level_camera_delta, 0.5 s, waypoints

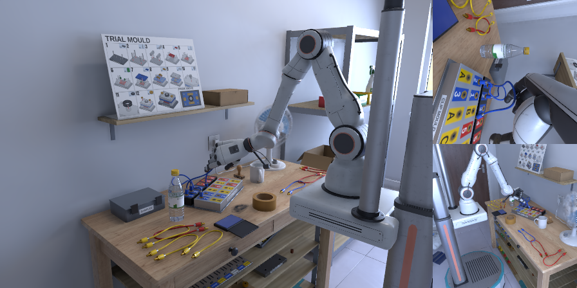R 4 483 1413, -38 64 67, -89 -5 -45, 55, tips 21 15 176, 21 120 178, 9 62 106, -14 57 93, -31 56 85. Base. Camera 641, 0 25 97, 100 0 0

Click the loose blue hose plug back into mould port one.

R483482500501438500504t500497501i500501500m499500500r500500500l501500499 B500500500
